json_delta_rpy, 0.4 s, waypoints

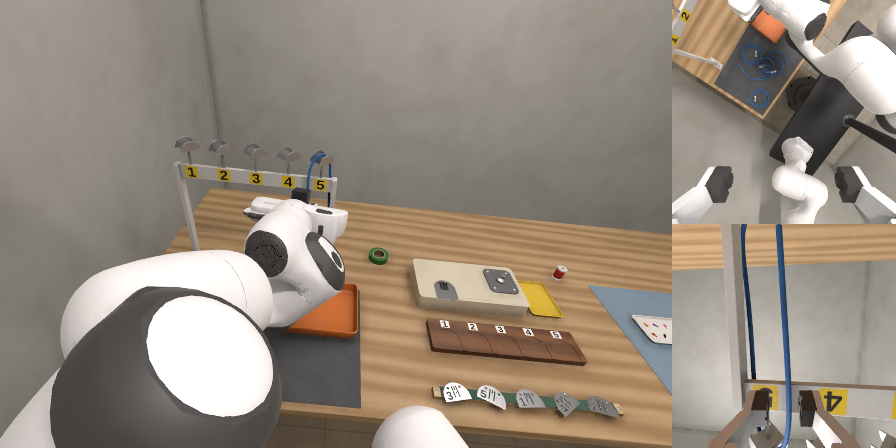R 620 -178 277, 94 -16 -31, 17 99 0, 22. L 331 95 656, 8 -22 -97, -85 -53 5, 80. Camera -2 -203 695, 80 -6 -59, -1 -100 9

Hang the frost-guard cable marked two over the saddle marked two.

{"right": {"position": {"x": 45.4, "y": -4.8, "z": -14.0}, "rotation": {"roll": -0.4, "pitch": 0.0, "yaw": -0.1}}, "left": {"position": {"x": -0.5, "y": -0.1, "z": 0.0}}}
